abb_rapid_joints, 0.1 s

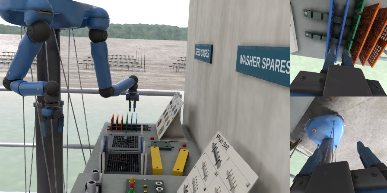R joints 0 -46 143 0 -97 0, 165 -215 995, 0 0 -100, 0 -100 0, 94. L joints 92 8 96 0 -104 -148, 66 618 958, 0 0 -100, -83 -56 0, 22. Torso joints 831. Base. Camera 1378 -1238 1459, -54 83 -17, 84 55 4
T_ROB_R: MoveAbsJ [-0.1,-46.0,143.0,0.0,-97.0,0.1], vmax, fine, tool0;
T_ROB_R: g_MoveTo 94.0;
T_ROB_L: MoveAbsJ [92.0,7.7,96.3,-0.1,-104.1,-147.8], vmax, fine, tool0;
T_ROB_L: g_MoveTo 21.7;
Set_torso [830.9];
Set_base [0.0,0.0,0.0];

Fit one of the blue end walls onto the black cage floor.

T_ROB_R: MoveAbsJ [0.0,-46.0,143.0,0.0,-97.0,0.0], vmax, fine, tool0;
T_ROB_L: MoveAbsJ [90.4,5.0,95.2,-0.1,-100.1,-146.2], vmax, fine, tool0;
